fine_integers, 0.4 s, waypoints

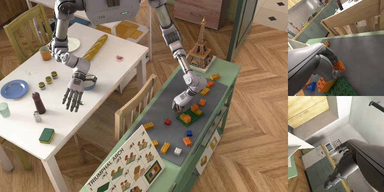R 453 -291 1193, 54 -45 -71, 79 -1 61, 96, tips 15 -12 123, 26 105 124, 5 106 125, -16 106 122, -40 102 103. L 319 310 850, 0 0 -100, -8 100 0, 25, tips 14 -27 124, 22 -67 125, 5 -67 125, -11 -40 61, -27 -38 56. Base. Camera 1556 -209 2356, -67 16 -72, 26 97 -3
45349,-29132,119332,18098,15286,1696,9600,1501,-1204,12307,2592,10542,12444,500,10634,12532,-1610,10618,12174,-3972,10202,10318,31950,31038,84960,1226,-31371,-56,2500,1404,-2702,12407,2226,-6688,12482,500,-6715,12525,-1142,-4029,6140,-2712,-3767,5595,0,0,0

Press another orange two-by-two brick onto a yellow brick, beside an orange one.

45352,-29104,119327,18099,15281,1695,9600,1499,-1201,12307,2592,10539,12445,500,10631,12533,-1610,10615,12175,-3972,10200,10320,34173,37333,87790,4333,-31111,51,1001,1990,-6921,10346,2027,-4604,11707,500,-4490,11524,-1144,-4113,5700,-2715,-3869,5261,-1,-9,0
